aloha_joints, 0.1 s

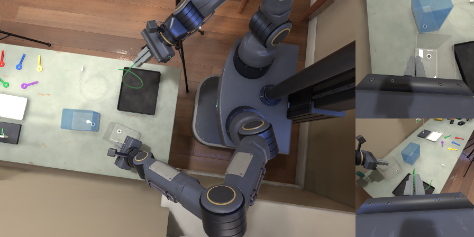R joints -36 15 -13 120 122 4 39, 489 -1 236, 66 52 -54, 61 -79 -1, 3. L joints 28 29 13 110 12 2 127, 554 288 64, 63 -18 -75, -27 -96 0, 2. Torso joints 421. Camera 327 239 967, 1 -10 -100, -99 -14 0
[0.481, 0.509, 0.221, 1.918, 0.207, 0.040, 2.210, 0.02, -0.624, 0.263, -0.220, 2.096, 2.126, 0.062, 0.672, 0.03, 0.421]

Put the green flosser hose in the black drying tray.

[0.489, 0.515, 0.229, 1.920, 0.204, 0.034, 2.206, 0.00, -0.690, 0.270, -0.308, 2.111, 2.171, 0.095, 0.631, 0.00, 0.421]
